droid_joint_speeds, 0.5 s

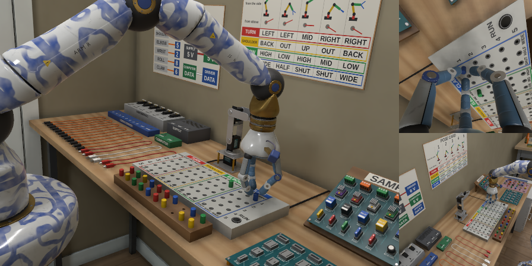R joints 11 48 -7 76 6 57 -140, 604 -153 34, 0 0 -100, -51 86 -1, 18, tips 0 -17 146, 15 9 146, -14 8 146. Torso joints 502. Base. Camera -33 -687 415, 62 73 -29, 78 -63 7

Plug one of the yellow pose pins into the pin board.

[0.04, -0.48, -0.06, 0.84, 0.01, -0.36, -0.17, 0.85, 0.000, -0.003, 0.002, 0.000, 0.000, 0.000, -0.002, 0.001, 0.002, -0.001, 0.000, 0.000, 0.000]
